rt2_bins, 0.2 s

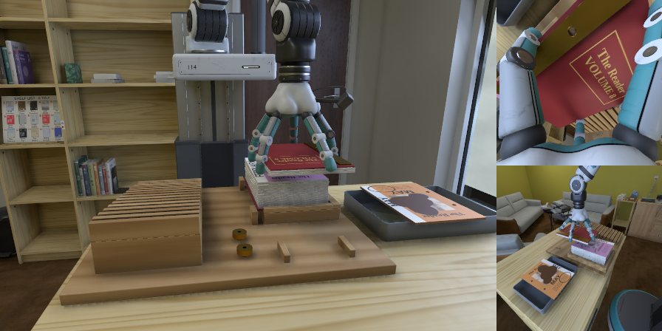R 604 165 146, 1 -1 -100, 4 -100 1, 156, tips 0 -89 146, 112 -36 129, 48 70 148, -48 70 148, -112 -36 130. Base. Camera 1215 17 303, -96 10 -26, 10 99 -1

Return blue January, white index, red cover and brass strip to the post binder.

0 92 126 128 129 128 128 28 128 128 128 128 128 128 129 128 127 127 128 127 128 128 128 128 128 128
